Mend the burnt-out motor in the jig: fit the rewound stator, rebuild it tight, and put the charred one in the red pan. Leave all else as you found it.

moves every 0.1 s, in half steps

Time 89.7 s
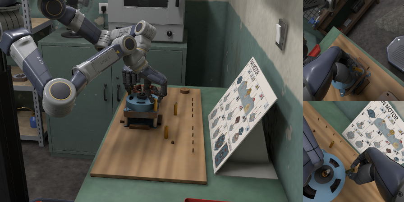C522 R507627558500600500599500511001t516535624i516559625m506544574r490540566l479539559e435600495 L482627587500600500540500592001t515465624i516442625m507456573r490459565l478461558e450601665

Rt501514495i502486495m500500497r500500497l501500497 Lm500500497r500500497
Rt501514495i502486495m500500497r500500497 Lt502485495i502514495m500500497r500500497l501499498
Rt501514495m500500497r500500497l500500498 Lm500500497l501500498
Rm500500497r500500497l500500498 Lm500500497r500500497l500500498
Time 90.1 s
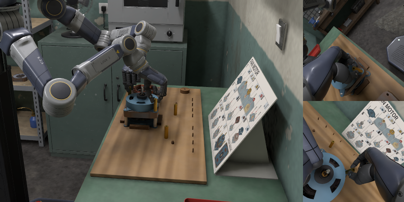C522 R507627558500600500599500511000t516536623i516558625m506544570r490540562l479540556e435600495 L482627587500600500539500592000t515464623i517442625m507456569r491459561l479460555e450601665

R497500497m500500497r500500497l500500498 Lm500500497l500500498
Lm500500497r499500497l500500498
Rm500500497r500501497l500501498
L497498499m500500497r500499498l500499498
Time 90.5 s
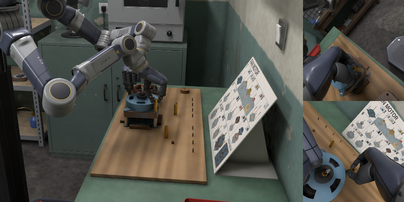C522 R507627558500600500599500511000t516537623i516558625m506544567r490540559l479540554e435601495 L482627587500600500539500592000t515464623i517442625m507456566r490460558l479460553e450601665

Rm500500497l500501498
R497500497500484500500m500500497r499501499 L497498499500484500500
R497500499500444500500 L496500500502446499500t503486495m500499499r499499499l500499499
R497500499500414500500e490478463 L496500500502414499500
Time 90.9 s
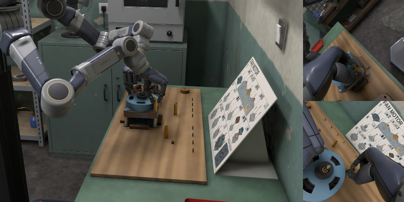C522 R507627558499600500595501530000t516537623i516558625m506544563r490541557l478541552e433600493 L482627587500600501522500598000t515464623i517442625m507455563r490459557l478459551e446604667

R497500497500404500500m500501500r500502499l500501499 L497500499499404498500
R499500498500404500500 L497500499499404498500
R499500498502402499500i503485494 L497500499500404500500e458536490
R499500498503400501500 L497500499500402500500
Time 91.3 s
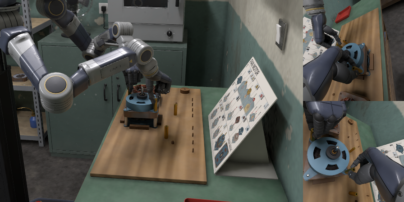C522 R507627557500600499551501586000t516537623i516559625m506545563r490543556l478542551e436593489 L482627587500600500451500587000t515464623i517442625m507455563r490458556l478458551e435613668

R500502500501396502500 L497500499500398500500
R498500501502392499500 L497500499502392499500
R498500501502390499500 L497500499502390499500
R498502501500390500500t500512496i501487495 L497500499502392499500t503487496i501513495r500499500e542498425
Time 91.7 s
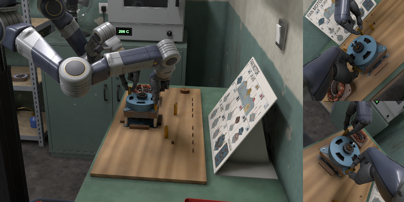C522 R507627557500600499474501597000t516537623i517558625m506545563r490543556l478542551e449584501 L482627587499600500403499525001t515464623i517442625m507455563r490458556l478458551e434619656

R499500503501422502500t500505498i500494498 L497498497502424499500t501494498i500506498
R497498503t500499500i501500500 Lt500501500i501500500r500501500
Rt500498500i501502500 Lt500502500i501498500r500501500
R496500502499504498500i500502500 L497498499502504499500t500502500i500497500
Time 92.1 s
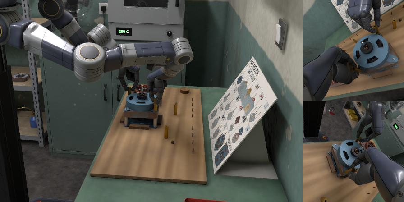C522 R507627558499600500443500582003t516534624i517560625m506545563r490543556l478542551e455578511 L482627587500600500400500491003t515466624i517440625m507455563r490459556l478459551e438618649

R498500501499534498500e482514464 L497500499500534500500
R497500499500574500500 L498500501500574500500
R496498500500600500500 L498498501500600500500t500502500i499499500m500500502r500501502l500500502e469496570
R496498500501608497500 L498498501500608500500i499499500m500503504l500501503
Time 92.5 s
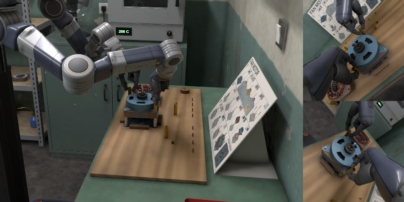C522 R507628557499600499488501599004t516534624i516561625m506545563r490543556l478542551e447586498 L482627587499600501408499539006t515467624i516438625m507455563r490459557l478459551e434618658

R497498499502608499500 L498498501500608500500m500503505r500501505
R498498501502606499500i500499500e442554473 L498500501498606501500t501502501i500499500m500502505l501502505
R498498501500602500500e451566504 L501498502496604502500m499499507l500500503
R498498501500600500500 L501498502498602501500m499498505r500500502l500500503
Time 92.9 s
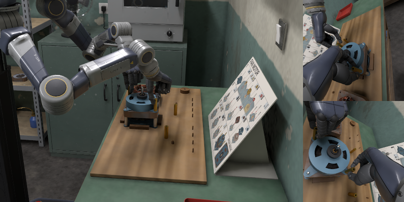C522 R507627557500600500563501578004t516534623i516561625m506545563r490543556l478542551e434599492 L482628587500600501464499593008t515470624i516436625m507458570r490460562l478460556e437611669

R498498501500602500500t499502501i499498501m500498511r500497510l501497509 L498498501498602501500t500495500i500504500m500499504r500500504l501501503
R496500500500604500500t499497501 L498498501498602501500r500500504l501501503
R496500500499586498500t500501500i500499500 L500496500498584501500t500495500i500504500
R497500499497546499500t501507498i501493497m500501501r500500501l500501500 L500496500498546501500t500497499i500503499
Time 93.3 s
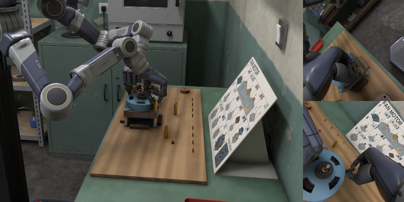C522 R507627557500600501599499516004t515533624i515561626m506543573r490540565l479539559e432605498 L482627587500600501535499594003t515466625i516439625m507457574r490460566l479461559e450601667

R497500499498514501500t501514495i502487494m500500497r500500497l501500497 L497498499t500491497i501509497m500500498r500500498l500500498
Rt501514495i502486495l501500497 Lt501486495i502514495m500500497r500500497
R496500500498478501500t501515495i502486495m500500497r500500497l501500497 L496500500500478500500t502485494i503515494m500500497r500500497l501500497e488506512
R496500502499434503500m500500497r500500497 L498500501500436500500t502484495m500500497r500500497
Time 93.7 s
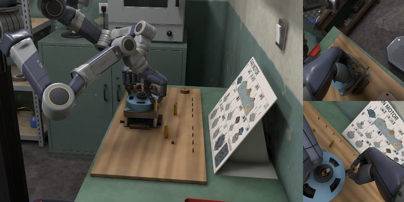C522 R507627557500600500599500516000t515536623i516558625m507543571r490540562l479539556e432605498 L482627587500600500535500594000t515464624i516442625m507457571r490460563l479461557e450601667

R498500501501406502500m500500497l500500498 L496498500502406499500m500500497r500500497l501499497
R497498499502398499500m500500497r500500497l500500498 L496498500502398499500t502485495i502514495m500500497r500500497
R497500499500398500500 L497500499499398498500m500500497r500500497l500500498
R498500501500398500500t502513495m500500497r500501498l500501498 L497500499499398498500m500500497r500499497l500500498
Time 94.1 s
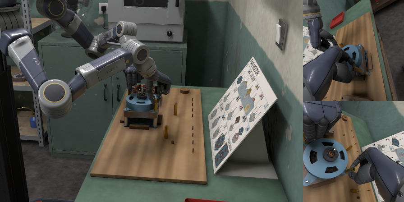C522 R507627557500600499562501578000t515537623i516559625m507544567r490540559l479539553e434599492 L482627587500600500462499593000t514464624i517442625m507457567r490460559l479460554e437611670

R498500501503396501500 L497500499500396500500
R498500501503392501500m500500497r500501498 L497500499502394499500t503485495m500500497r500499498l500499498
R498500501500390500500e573434558 L497500499502392499500e515516439
R496500502500390500500m500501498r499501499l500501499 L497500499502390499500
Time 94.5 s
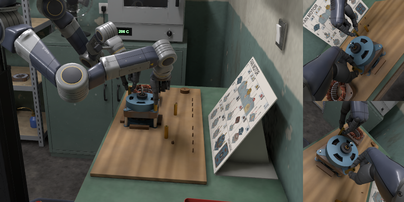C522 R507627557500600499485501599000t514536623i516558625m507544564r490541557l479540552e447588500 L482627587499600500407499537000t515464624i517442625m507456564r490459557l478459552e434617660

R496500502500400500500 L497498499501400497500m500499499r499498499l500499499
R496498502502442499500 L497498499501440497500
R496498502500482500500t503515495r500502499 Lt504484494
hold
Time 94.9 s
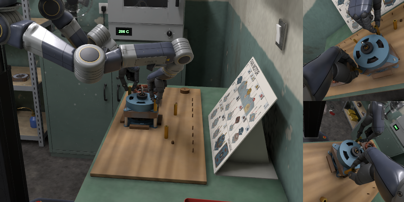C522 R507627558500600500442500581001t515535624i516557624m507545563r490542556l478541551e455579512 L482627587500600499401500490000t515464624i517442625m507456563r490457556l478458551e439618649

hold
Rt502511496i502492497 Lt503489496i501510496
R496498500500502500500t500503499i500498499 L499498498503504501500t500497499i500503499
R496498500500504500500t500499500i500501500r500499500 Lt499501500i500499500
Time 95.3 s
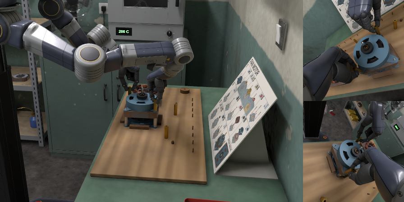C522 R507627558499600500442500582002t515534624i516557624m507545563r490543556l478541551e455579512 L482627587500600500400500491001t515465624i516442625m507455563r490457556l478458551e439617649

R497500499499512498500t500498500i499502500 L497498499500510500500t500502500i500498500
R497500499499546498500i499502500 L497500499500546500500t500503500i500496500e484500539
R497500499499584498500i500502500e450550424 L498500501500584500500i500497500
R497500497500604500500i500501500 L496500502500604500500t500502500i500499500m500500501
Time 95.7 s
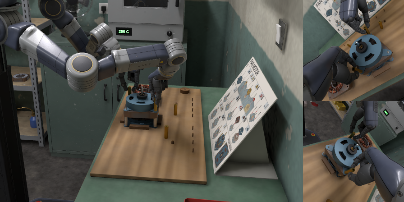C522 R507627558500600499473501596005t515532624i516560624m507545563r490542556l478541551e449585503 L482627587500600500403500525006t514468624i516438625m507455563r490457556l478458551e436617657

R497498497500610500500t500499500i500501500m500500502r500500501l500499501 L496498500500610500500t500502500i499499500m500501505r500502503l500501501
R497498499502608499500 L498498501498608501500m500502507r500502506l501502505e506468559
R498500501502604499500r500500501l500500501e444554481 L501498502498606501500m499501507r500501504l501501504
R498500501500602500500 L501498502498604501500i500499500r500500502l500501503
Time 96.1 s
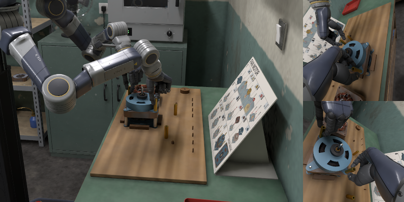C522 R507628557499600500552501586006t515532624i516561625m507545564r490542557l478541552e435598493 L482627587500600501452499588008t514470624i516437625m507457570r490459561l478460555e436611669

R498498501500602500500t500500501i499501501m500499506r500499505l501499505e471540515 L499498503498600501500t501499500m500499504r500501505l500501505
R497498499499602498500t500503501i500498501m499499510r500498509l501498507 L498498501498602501500t501495500i500503500m500499503
R496498500499602498500t500504500i500497500 L498498501498602501500i500503500r500500504l501500503
R498498501500574500500t500502500i500498500 L499498498498574501500t500496500i500503500
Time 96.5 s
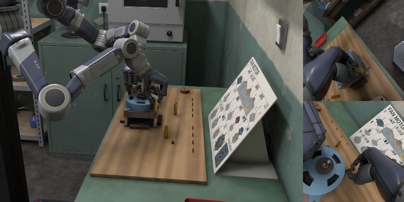C522 R507627557500600500597500525004t515534625i515561626m506543573r490540565l479539559e431606498 L482627587500600501527499596004t515466624i516438625m506456574r490460566l478461560e448601669

R498500501498534501500t501505498i501494498m500501500r500501500 L499498498498534501500t500499500i500503500
Rt501512496i502487496m500500497r500500497l500501498 Lt500501500i500503501
R496500500498498501500t502517494i503483494l501500497 L496498500500498500500t500496499i500502499
R496500500500466500500m500500497r500500497l501501497 L496500502502466499500t501489497i501508497m500500498r500500497l500500498
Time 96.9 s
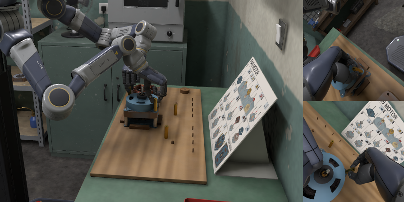C522 R507627557500600500599500511000t515537624i516559625m506544572r490540563l479539557e432606500 L482627587500600500541500591003t515467624i516441626m506456574r490460566l479461560e451599667

R497500499500424500500m500500497r500500497l501501498e492484462 L498500501502422499500t501483494i502513494m500500497l501500497
R497500499500400500500m500500497r500500497l500500498 L497498499500400500500t502484494i502514494m500500497r500500497
R497500499501394502500m500500497r500500497l500500498 L496498500499396498500m500500497r500500497l501499497
R498500501501394502500t502514495m500500497r500500497l500500498 L497498499499396498500i502514495m500500497r500500497
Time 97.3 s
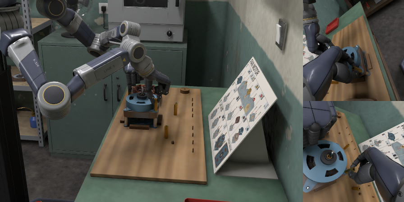C522 R507627557499600499571501570000t515537623i516559625m506544568r490540560l479540554e433601493 L482627587500600501474499597000t514463624i516442624m506456571r490460562l479461556e439608671

R498500501500394500500 L497498499500396500500m500500497r500500497l500500498
R498500501503394501500m500500497r500501498l500501498 L497498499500394500500t503485495m500500497r500499497l500500498
R496500502503392501500 L497498499502392499500e506522447
R496500502500390500500 L497498499502390499500m500500497r500499497l500499498
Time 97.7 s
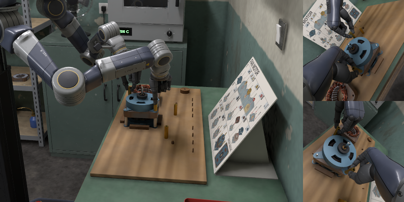C522 R507627557500600499498501600000t515536624i516558625m506544565r490541557l478541552e444591499 L482627587499600500412499548000t515464624i516442625m506456567r490459559l479460553e434616663

R496500502500390500500m500501498r499501499l500501499 L499498498502390499500
R496500502500416500500t501508498i501492498m500500499r500501500 L497498499501416497500t501492498i501507498m500500499r500500499
R496498502500462500500t500501500i500501500m500500501r500500501l500500501 L497498499501462497500t500499500i500499500m500500502r500500502l500501501
Rt500499500i500502500r500499501l500499501 Lt501501500i500498500m500500502
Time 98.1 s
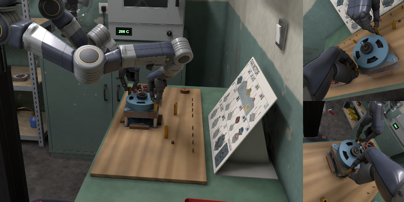C522 R507627558500600500443500582002t515535624i516558625m506544564r490541557l478542552e455580512 L482627587500600499400500491002t514465624i516442625m507456566r490459558l478460552e439617650

R496500500500502500500t500498500i500503500 L497498499503502501500t501502500i500497500r500500501
R498500501500526500500t500498499i500503500 L497500499503526501500e501494522
R500500500499568498500e462540438 L498500501503568501500
R497500497499598498500 L498500501500596500500t500502500m500500502r500500502l501500502
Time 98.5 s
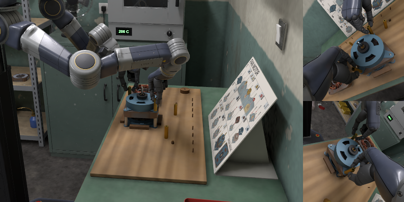C522 R508627558500600500456500590005t515532624i516561625m506545565r490541558l478541552e451584506 L482627587500600500400500507005t515467624i516439625m507456567r490459559l478460553e438616656

R495498498500608500500t500498500i499502500m500500502r500500503l501499502 L496498500498608501500i499499500
R496498500502608499500t500498501m500497504r500500504l501499504e433556446 L496498500498610501500m500500502e494472566
R498498501502606499500m500498505r500499504 L499498503497606499500t500501500i499499500m500500502r500501503l500500502
R498498501500604500500m500500503r500499503 L501500502497604499500t500501500m500500502l500500504
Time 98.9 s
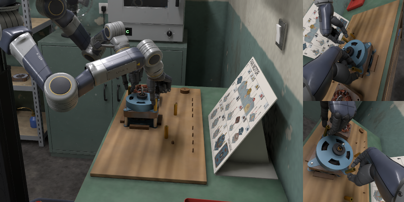C522 R507627557500600499544501590008t515530624i515563625m506542569r490540562l479540556e436597493 L482627587500600501443499582007t515469624i515438625m507456570r490459562l479460556e436611670

R498498501500602500500m500500502r500500502l500500502 L501498502498602501500t500501500i500499500m500500502r500501503
R498500501500600500500t500505500i500496500m500501505r500501504l500499504 L498498501498602501500t500495500i500503500m500501504r500500503l500500503
R496500500500602500500l500499503 L497498499498602501500
R496500500499590498500t500505500i500495500r500500502 L499498498498590501500t500495500
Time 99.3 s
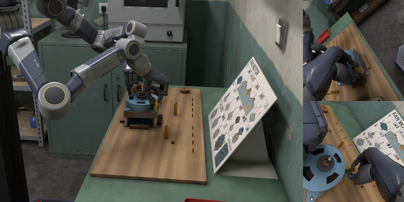C522 R507627557499600500594500534004t515534624i515562626m506543574r490540566l478539559e432604495 L482627587500600500517500598003t515466624i515439625m507457574r490460565l478461560e447601670

R497498499499552498500t500502499i500497499 L499496498498552501500t500501500i500504500
Rt501506498i501493498m500500498r500500498l501501499 L497498499500516500500t501495498i501504499l500500499
Rt501512495i502488495m500500497r500500497l501500497 Lt501488496i501510497m500500497r500500497l500500497
R497500499498500501500t502515494i503485494m500500497r500500497l501500497 Lt502483494i503515494l501500497
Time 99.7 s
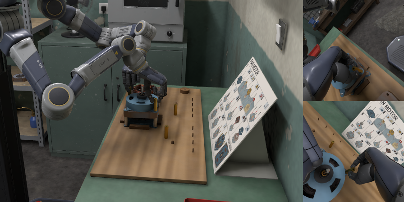C522 R507627557500600500599500512000t515536624i516559625m506544573r490540565l479539558e433605498 L482627587500600500540500592001t515465624i516441625m507457573r490460565l478461559e451598668

Rt501513495m500500497r500500497 Lm500500497r500500497
Rt501514496m500500497r500500497l501500497 Lt502484495m500500497r500500497l501499498
Rt501514495m500500497r500500497 Lm500500497l501500498
Rm500500497r500500497l500500498 Lm500500497r500500497l500500498
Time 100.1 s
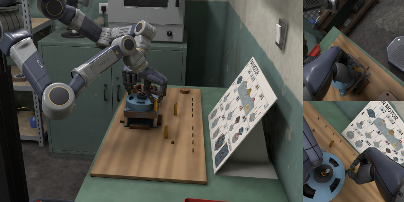C522 R507627557500600500599500511000t515537624i517558625m507544569r491540561l480539555e433605499 L482627587500600500539500592000t514464624i517442625m507457569r490460561l479460555e451598668

Rm500500497r500500497l500500498 Lm500500497r500500497l500500498
hold
Rm500500497r499501498l500501498 L497498497t503484494m500500497r500499498l500499498
L497498497500498500500
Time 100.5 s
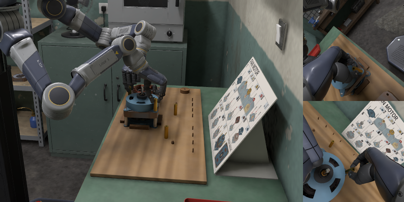C522 R507627557500600500599500511000t515537623i517559625m507544565r490540558l479540552e433605499 L482627587500600500539500592000t515464624i517442625m507457565r491460558l479459553e451598667

R496500500500468500500e498490479 L496500500500468500500
R496500500501424502500t502514495m500501498r500501499l500501499 L496500500500426500500m500499498r499499499l500499499e454530531
R497498499501404502500 L495498498500404500500
R498500501500400500500 L495498498499400498500
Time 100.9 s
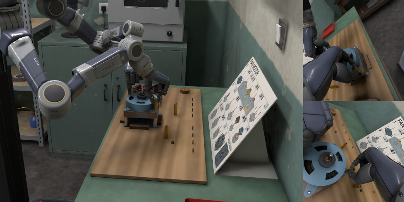C522 R507627557499600499578501562000t515537623i517559625m507545563r490541556l478541551e432601492 L482627587500600501485499599000t514464624i517442625m507456563r490459557l478458552e443604672

R498500501502398499500r500502499l500501500 L497500497499398498500t504484494m500499499r500499499l500500499
R498500501503398501500 L497500497500396500500
R496500502503394501500 L497498497500394500500
R496500502502392499500 L497498497500392500500
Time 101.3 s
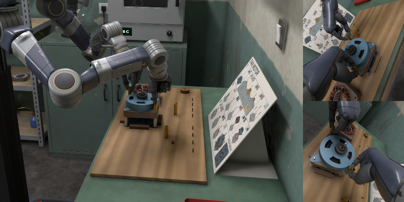C522 R507627557499600499511501599000t515537623i517559625m507545563r490543556l478542551e440593495 L482627587499600500419499559000t514464624i517442625m507455562r490458556l478458551e436613668

R496500502502390499500 L497498497499390498500
R496500502500390500500 L497498497501388497500e537508419
R496498502500412500500t502508498i501492498 L497498497501410497500t503491497i501508497
R494498502500456500500t500501500i500499500 L498498496501456497500t500499500i500501500
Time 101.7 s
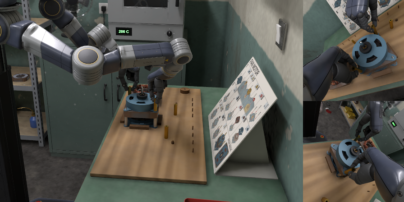C522 R508627558500600500447500585000t515536624i517558625m507545563r490543556l478542551e454580510 L482627587500600500400500496001t514464624i517442625m507455562r490458556l478458551e441615652

Rt500499500i500502500 Lt500501500i500499500
R496500500t499499499i500503500 L497498499500500500500t501502500i500497500
R497500499497524499500 L498498501500522500500t501502500
R497500499497564499500i500501500e465536439 L499500503500562500500e477498553
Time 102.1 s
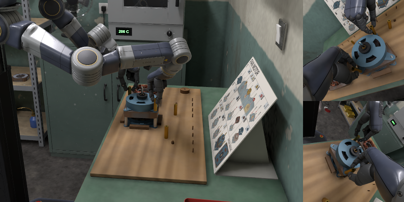C522 R507627558500600499455501589005t515533623i517561625m507545562r490543556l478542551e454581510 L482627587500600500400500505005t514467624i517439625m507455562r490458556l478458551e440615652

R497500499500594500500 L498500501500594500500t500501500i500501500
R496498500502606499500i500499500 L498498501500606500500t500502500i499500500m500501503r500501502l500501502
R497498499501610497500e431554441 L498496501500608500500t501503500i499499500m500502507r500501504l500501503e491472569
R497498499499608498500 L498498501498606501500i499498500m500501507l501503504
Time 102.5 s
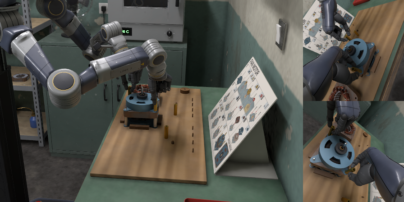C522 R507627557500600499533501595004t514533623i517561625m507545562r490543556l478542551e440593494 L482627587500600502434498575007t515469624i516438625m507457567r490459559l478460553e436612668

R498500501500604500500e448556492 L499498503498604501500m500500503r500501506l501501505
R498500501502602499500 L501498502498602501500i499499500m499500502
R497498499502600499500t500502501i498502500m500499512r500497510l501497509 L500498500496602502500t500496501i500503501m499500505r500500505l500500504
R497498499500602500500 L500498500498602501500r500500503
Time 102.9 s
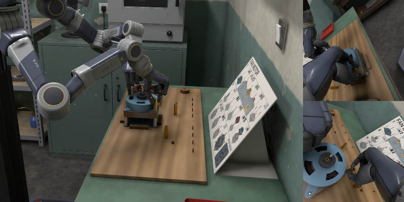C522 R507627557500600500589500545004t514534624i516562625m507543569r490540562l479539556e431603494 L482627587500600501506499600006t515468625i515438626m506457572r490460565l478461559e444602673

R497498499500594500500t501502501 L500498500498594501500t500495500i500505500
R498498501499558498500t501503499i501495499m499500502l500500501 L497498499498558501500t500496499i500504499
R498500501498522501500t502509497i502488497m500500497r500501498l500501498 L497498499498522501500t501490497i502509497m500500499r500500498l501500499
Rt502515494i503483494r500500497l501500497 L497498499500504500500t501484495i502514495m500500497r500500497l501500497
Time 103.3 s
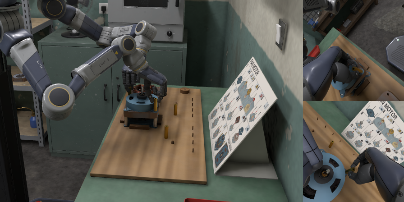C522 R507627558500600501599500510000t515536624i516560625m506543573r490540565l479539559e432606500 L482627587500600500541500591002t515466625i516442625m506456574r490460566l479461559e452597668

R497500499498490501500i502486495m500500497r500500497l501500497 L497498499500488500500t502482494i503516494r500500497
R496500500498448501500i502486495m500500497r500500497 L496498500502448499500m500500497r500500497l501500497e469518524
R496500500500410500500m500500497r500500497l500500498 L496498502502412499500t501487496i501510497m500500497r500500497
R497500499500400500500m500500497r500500497l500500498 L496498500499400498500t501489496i500508497m500500497r500500497l501499498
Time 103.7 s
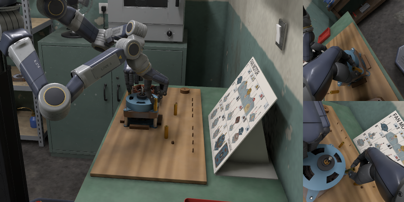C522 R507627557500600499585501553000t515537623i516559624m507544568r490540561l479539555e431604495 L482627587500600501497499600000t514465624i516442625m506456569r490460561l479461555e446601672

R497500499500400500500m500500497r500500497l500501498 L497498499499398498500t502487496i501512496m500500497r500500497l500500498
R498500501503398501500 L497500499500398500500t503486495i502513495m500500497l500500498
R498500501503394501500m500500497r500501498l500501498 L497500499500396500500t504483494i503516494m500500497r500499497l500500498e479534476
R498500501501392502500 L497498499502394499500m500500497l500499498
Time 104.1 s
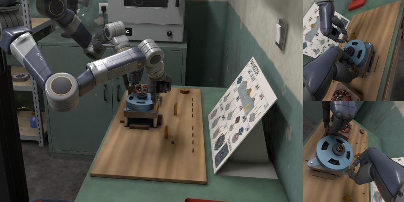C522 R507627557500600499523501597000t515537623i516559624m507544565r490541558l479540553e438596494 L482627587499600500427499568000t515464624i516442625m506456566r491459558l479460553e437610671

R498500501500392500500 L497498499501392497500t503483494m500500497
R496500502502392499500m500501498r499501499l500501499 L497498497501390497500m500499498r499499499l500499499
R496500502500394500500 L497498497500392500500e538506412
R496498502500426500500 L497498497499426498500
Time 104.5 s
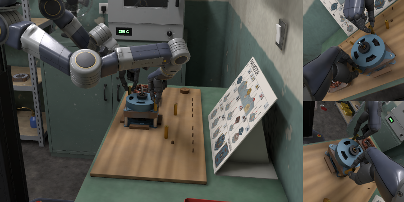C522 R507627558500600500453500588000t515536623i516558624m507545563r490541557l478541552e453582509 L482627587499600499400499503000t514464624i517443625m506455563r490459557l478459551e441614655

Rt501515495r500501499l500501499 L497498499501470497500t504483494r500498499l500499499
hold
hold
Rt501513496i502490497r500501500 Lt504488496i501511496
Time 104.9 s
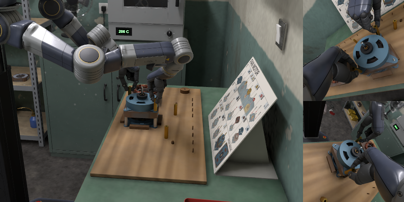C522 R507627558500600500442500582001t515536624i516557624m507545563r490542556l478542551e455580512 L482627587500600500400500490000t514464624i517443625m506455563r490457556l478458550e442614652

Rt501506499i501496499 L497498499502502499500t502495499i501505499
R496500502500502500500t500499500i500501500r500499500 L497498499500504500500t500501500i500499500
R496500500500510500500t500498500i499502500r500499500 L497498499500510500500t499502500i500498500
R497500499500546500500i499502500e476524454 L498498501501546502500t500503500i500497500
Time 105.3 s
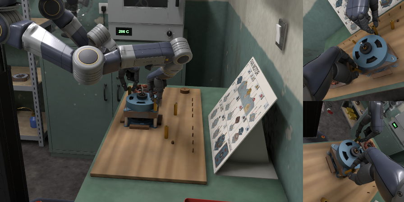C522 R507627558500600500449500586004t515533624i516559624m507545563r490542556l478542551e454580511 L482627587500600500400500499004t514467624i516440626m506455563r490457556l478458550e442614652

R497500499497586499500 L498500501501584502500t500504500i500497500
R495500498500604500500 L496500502500604500500e470486583
R497498497502608499500 L496498502499608498500i499498500m500500503r500502503l500500503
R497498499502608499500 L498496501497608499500t501501500m500501507r500501503l500501503
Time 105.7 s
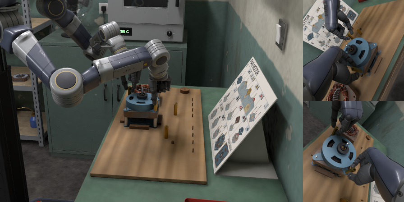C522 R507627557500600499524501597005t515533624i516561625m507545563r490542556l478542551e441593496 L482627587500600501428499569009t514470624i516437626m506455565r490458558l478458552e437611668

R498498501500606500500i500498499e446552480 L498498501498606501500i499499500m500501504r500502506l501502506
R498498501500604500500e456552504 L501498502498604501500m500502505r500501504l500501503
R499498498499604498500t500502500i500502500m500499508r500499507l501497507 L501498502498604501500t501497500i500504500m500500506r500501506l501501505
R499498498499604498500i500501500m499499511r500498510l501497509 L500498500498606501500t500495500i500506500
